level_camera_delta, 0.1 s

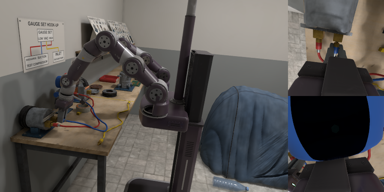R -424 427 1136, -28 96 4, 12 0 99, 17. L -393 480 950, -22 98 2, 13 0 99, 17. Base. Camera 1347, 3 32 95, 100 -8 0

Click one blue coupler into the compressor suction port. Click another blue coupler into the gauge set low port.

R489499501500500501483 L489499502500500501483 B500500500
